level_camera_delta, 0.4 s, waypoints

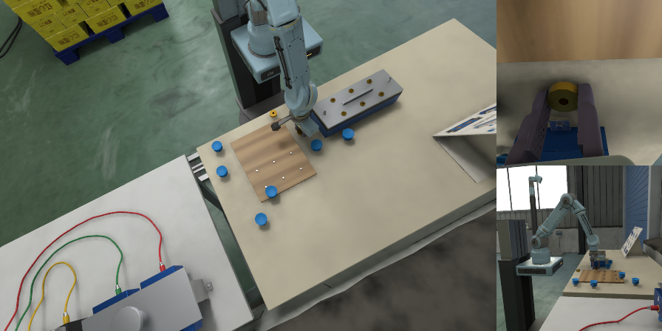R 68 822 476, 1 100 0, -59 1 81, 28. Base. Camera 837, -14 92 37, 99 15 0

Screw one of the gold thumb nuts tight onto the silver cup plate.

R503454501500498500472 B500500500
